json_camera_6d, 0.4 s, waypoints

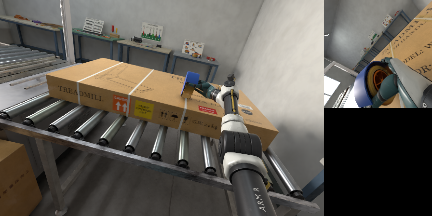R 163 -138 803, -93 -30 23, 32 -32 89, 96, tips 18 -19 119, 24 115 118, 6 117 118, -11 123 112, -28 112 97. Base. Head -42 16. Camera 382, 19 -86 -47
{"arm": {"position": [0.163, -0.138, 0.803], "rotation": [0.191, -0.900, -0.391, 0.320, -0.319, 0.892], "gripper": 0.096, "thumb": [0.018, -0.019, 0.119], "index": [0.024, 0.115, 0.118], "middle": [0.006, 0.117, 0.118], "ring": [-0.011, 0.123, 0.112], "little": [-0.028, 0.112, 0.097]}, "base": [0.000, 0.000, 0.000], "head": [-0.734, 0.280]}

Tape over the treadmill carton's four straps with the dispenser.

{"arm": {"position": [0.162, -0.132, 0.801], "rotation": [0.202, -0.911, -0.360, 0.314, -0.288, 0.905], "gripper": 0.096, "thumb": [0.020, 0.010, 0.126], "index": [0.021, 0.095, 0.124], "middle": [0.005, 0.106, 0.120], "ring": [-0.012, 0.115, 0.116], "little": [-0.028, 0.112, 0.097]}, "base": [-0.063, 0.073, 0.000], "head": [-0.736, 0.280]}
